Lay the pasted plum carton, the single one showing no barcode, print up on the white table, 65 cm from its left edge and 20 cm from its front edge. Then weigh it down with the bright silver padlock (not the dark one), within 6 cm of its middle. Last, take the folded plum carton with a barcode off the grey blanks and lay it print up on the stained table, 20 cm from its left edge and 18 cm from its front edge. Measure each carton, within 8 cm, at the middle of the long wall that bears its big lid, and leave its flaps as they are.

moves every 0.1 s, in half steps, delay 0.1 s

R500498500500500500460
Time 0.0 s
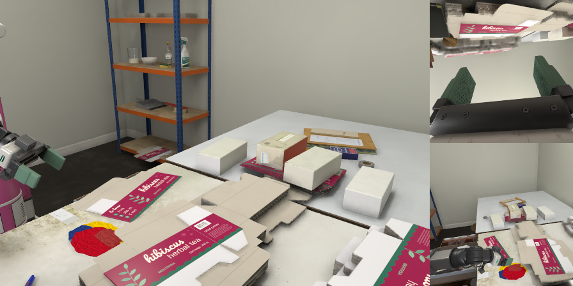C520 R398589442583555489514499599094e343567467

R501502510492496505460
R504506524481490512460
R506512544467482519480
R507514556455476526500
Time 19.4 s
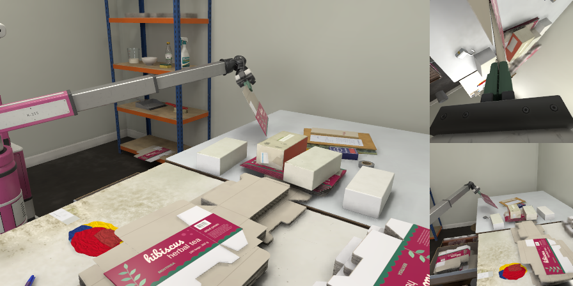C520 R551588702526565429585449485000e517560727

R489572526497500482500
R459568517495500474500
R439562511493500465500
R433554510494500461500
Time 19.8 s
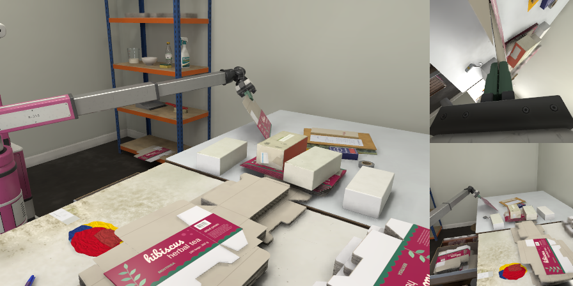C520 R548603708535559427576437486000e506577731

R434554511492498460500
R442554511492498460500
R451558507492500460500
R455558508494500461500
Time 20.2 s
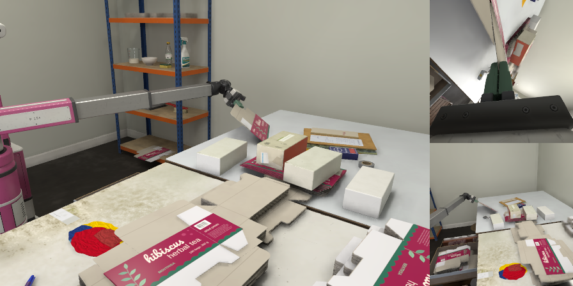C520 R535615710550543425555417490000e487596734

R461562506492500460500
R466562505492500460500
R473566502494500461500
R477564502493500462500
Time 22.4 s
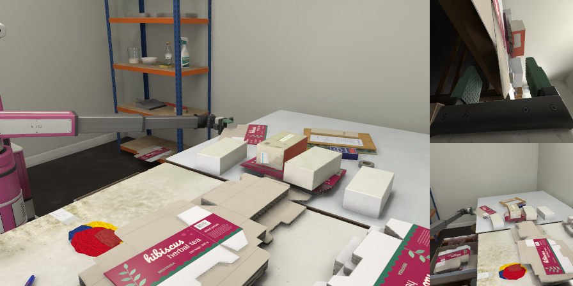C520 R524644712562501422502400500070e473638737

R504496524
R507490538
R508470545
R508450540503500499500
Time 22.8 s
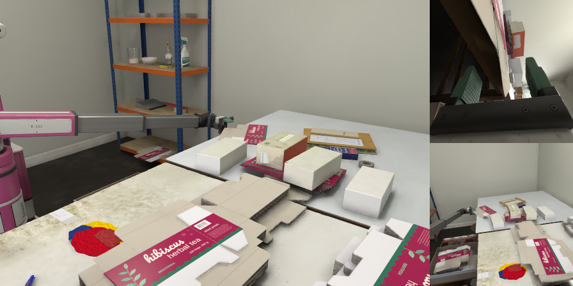C520 R525643718563501422502400500070e475637743

R502430523506500499500
R499420502511502497500
R495432474525508494500
R493456454541512490500
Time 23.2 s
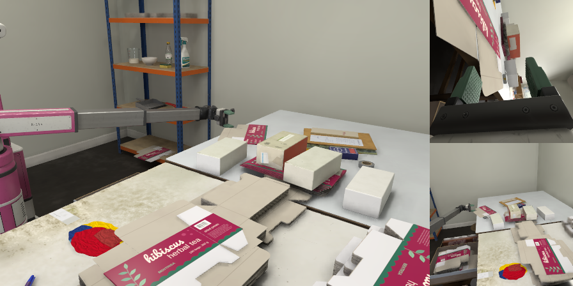C520 R526629721561507421500400491070e476622745

R491478438552518488500
R487490431558522486500
R487496426558530486500
R485500425557538488500
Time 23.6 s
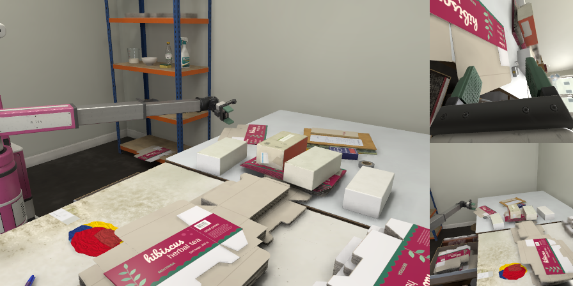C520 R524626709552529420489409460070e478608733

R487500426555544492500
R485498425553546491500
R483500428553546491500
R485498429553546491500
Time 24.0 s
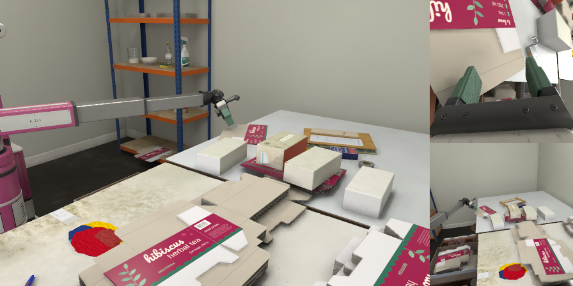C520 R521627693529560425463435434070e484597717

R487498431552546492500
R487498431552546492500
R487496431551546489500
R486496432551546489500
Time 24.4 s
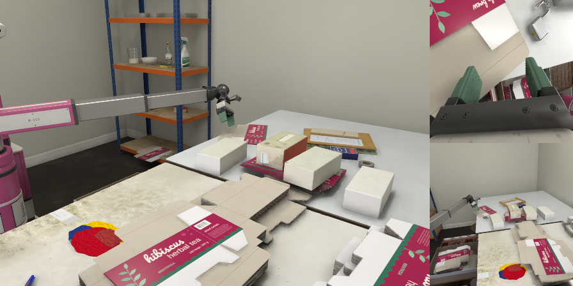C520 R518627681513580442441459431070e489587696

R487498433553546491500
R489496434553546491500
R491494435553546491500
R491494435552546492500
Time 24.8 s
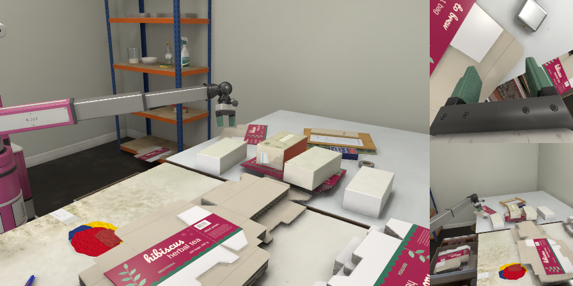C520 R516627666505597476415491448070e490580670

R491494435551546494500
R491492435550548496500
R491492435549548500500
R490494437547546508500
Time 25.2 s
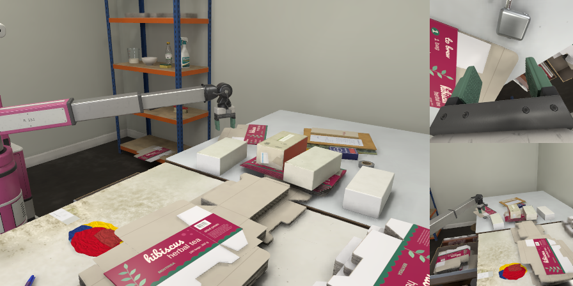C520 R514626655505600505403506474070e487578643

R492502445540542511500
R492512455533536511500
R495522471523524509500
R498526485513514506500
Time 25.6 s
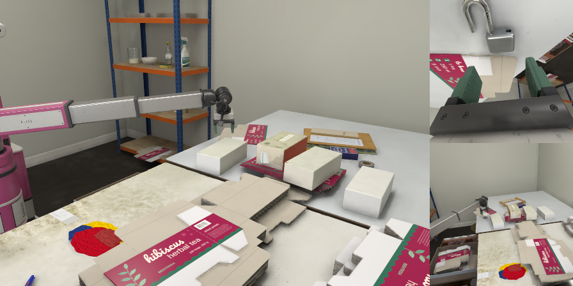C520 R512628644503595532400501505070e486583625

R500518496506506501500
hold
hold
R499496497
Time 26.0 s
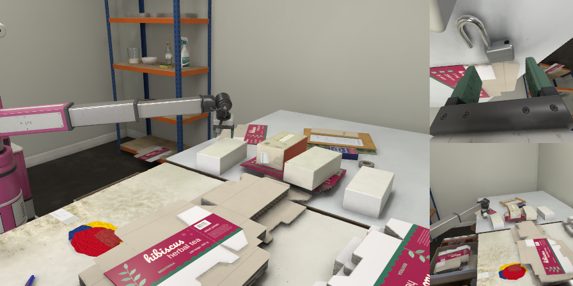C520 R512631644503594534400500508070e486586624

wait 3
R498496499
hold
hold
R500496500
hold
hold
R499508502
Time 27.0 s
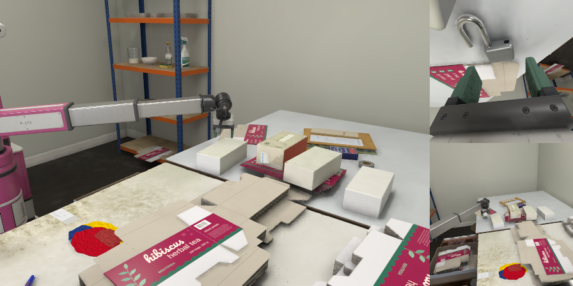C520 R512631644503594534400500508070e486585624

R500518504500502500500
R500528507
R501532506
R500534504
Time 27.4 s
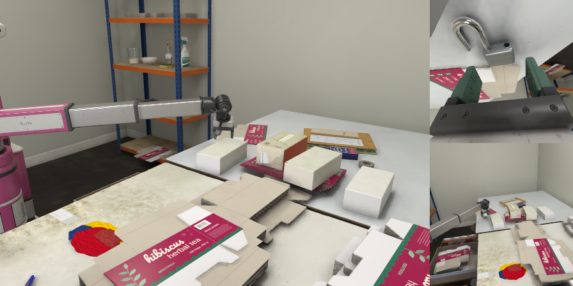C520 R513636645503594534400500509070e486590625

R500528504
R499520502
R500514500
R500508500
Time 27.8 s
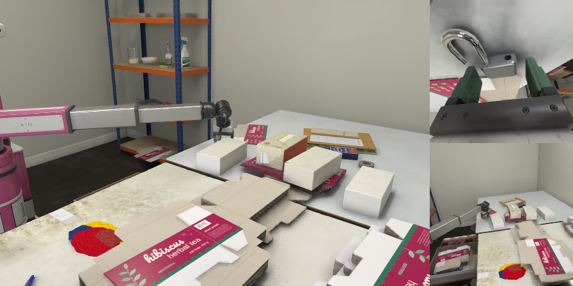C520 R513641646503594534400500509070e486595626

hold
hold
hold
R499498497500500500460
R499498497500500500460
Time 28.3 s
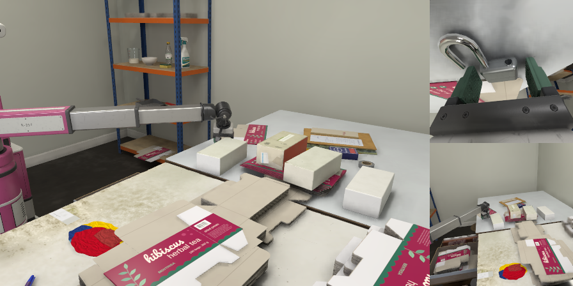C520 R513642646503594534400500509070e486596626

R499496497500500500460
R498496499500500500460
R498496499500500500490
R500496500500500500490
R501496498500500500490
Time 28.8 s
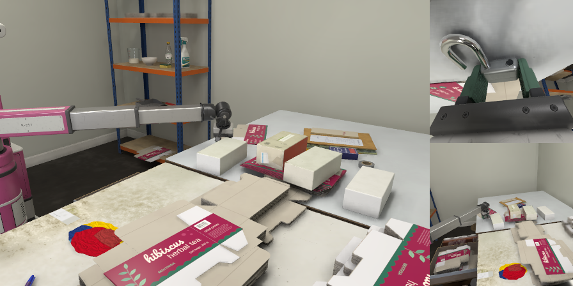C520 R513642646503594534400500509050e486596626

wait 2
R498494499
R498488499
R500476500
R507462504
